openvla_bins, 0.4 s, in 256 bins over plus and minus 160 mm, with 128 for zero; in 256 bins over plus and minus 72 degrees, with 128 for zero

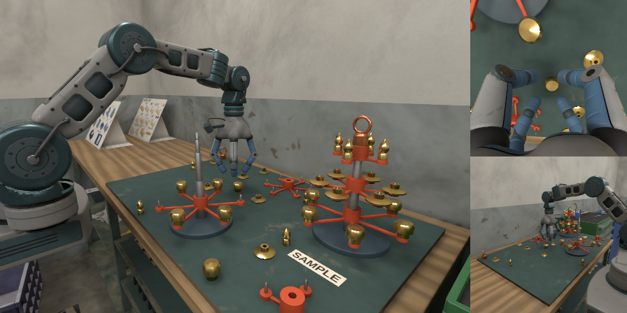R -3 34 784, 1 97 26, 2 -26 97, 45, tips 0 -32 157, 32 0 158, 0 32 157, -32 0 158. Base. Camera 339, -1 -96 -26

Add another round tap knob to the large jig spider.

135 144 147 128 128 128 72 128 128 128 128 128 128 128 128 128 128 128 128 128 128 128
